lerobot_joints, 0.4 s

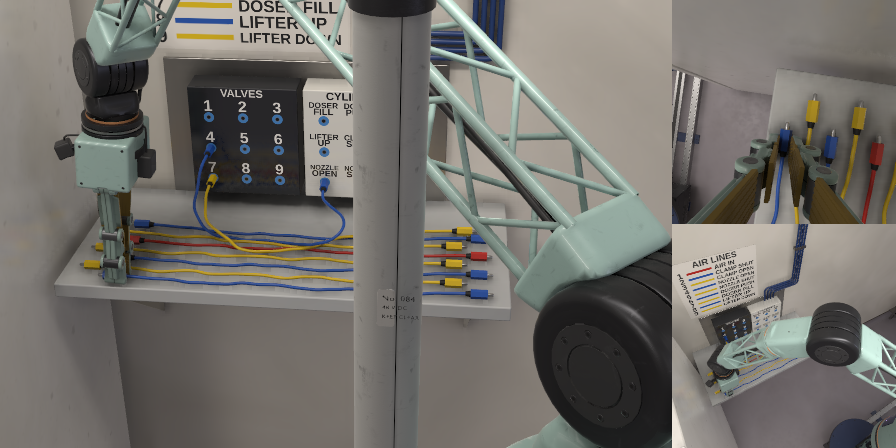R joints -45 58 81 6 39 -49, 682 677 24, 0 8 -100, 100 0 0, 13. Torso joints 244. Camera -681 174 856, 87 10 -48, 11 -99 -1
{"j1.pos": -44.8, "j2.pos": 57.7, "j3.pos": 80.5, "j4.pos": 5.5, "j5.pos": 38.5, "j6.pos": -49.3, "grip.pos": 8, "t1.pos": 244.0}

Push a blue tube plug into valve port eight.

{"j1.pos": -44.8, "j2.pos": 56.2, "j3.pos": 81.0, "j4.pos": 5.3, "j5.pos": 39.4, "j6.pos": -48.0, "grip.pos": 4, "t1.pos": 244.0}
